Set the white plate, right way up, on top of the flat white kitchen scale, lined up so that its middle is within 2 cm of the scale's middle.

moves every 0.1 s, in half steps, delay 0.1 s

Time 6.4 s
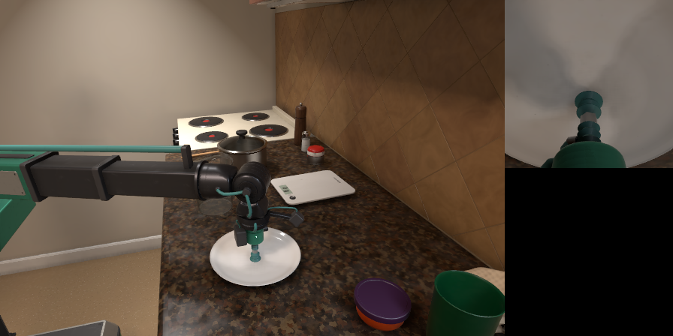C525 R493617393500600500521500402000e469570400

R500464500e499464502
R500448500e500450500
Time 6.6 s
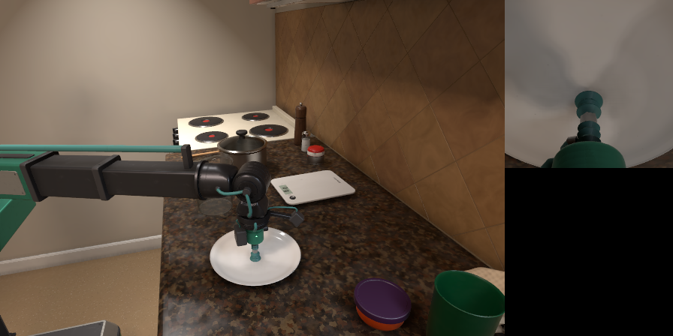C525 R493616394500600500521500402000e469567400

R500444500e500446500
R500448500e500448500
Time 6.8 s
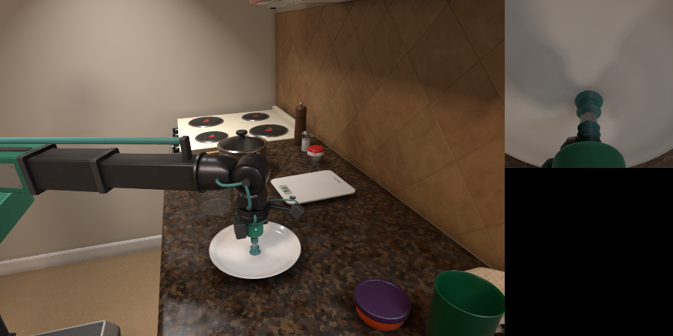C525 R493611394500600500521500402000e469564400

R500450500e500450500
R500456500e500456500
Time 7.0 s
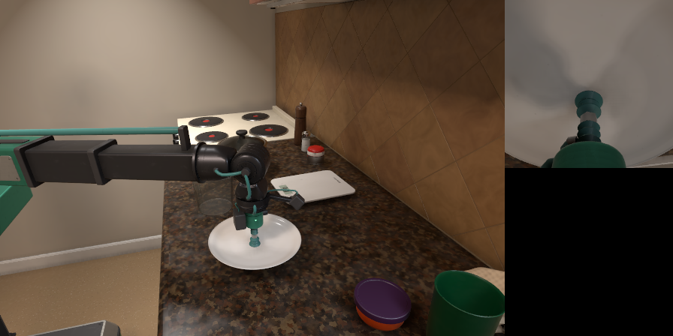C525 R493605394500600500521500402000e469556400

R500470500e503470499
hold
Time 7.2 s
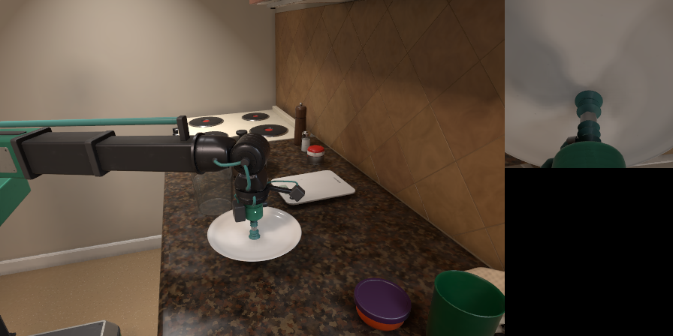C525 R493601394500600500521500402000e469554400

hold
hold
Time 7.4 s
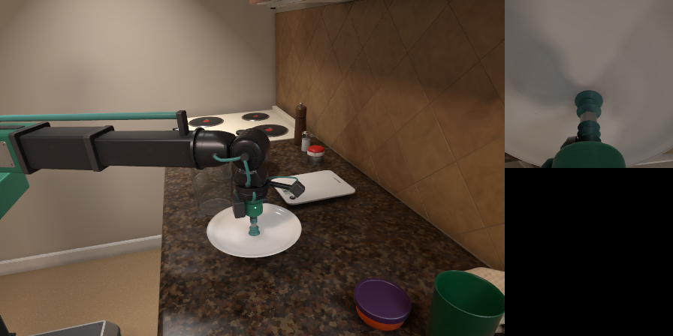C525 R493600394500600500521500402000e469553400

hold
hold
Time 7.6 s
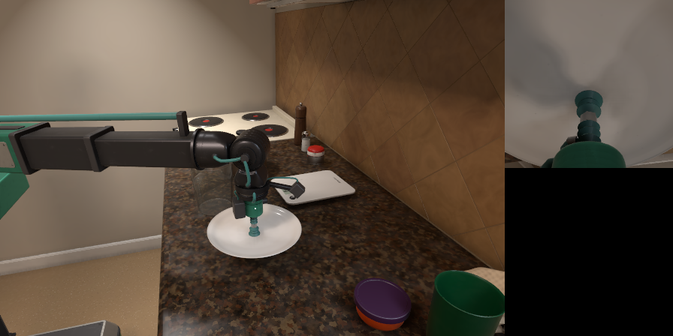C525 R493600394500600500521500402000e469553400

R506496510
R513496524
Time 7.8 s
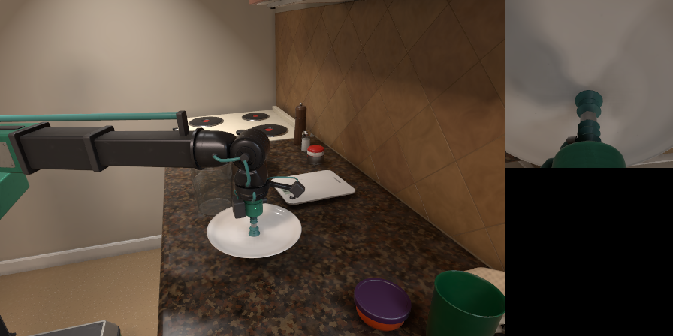C525 R493600394500600500521500402000e469553400

R526498546
R538498568
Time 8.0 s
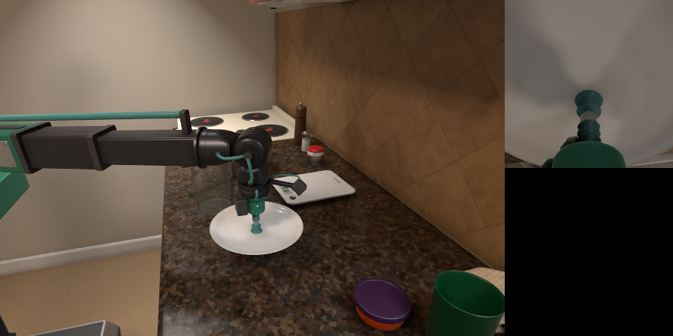C525 R496600398500600500521500402000e471553404

R550498584
R555498593
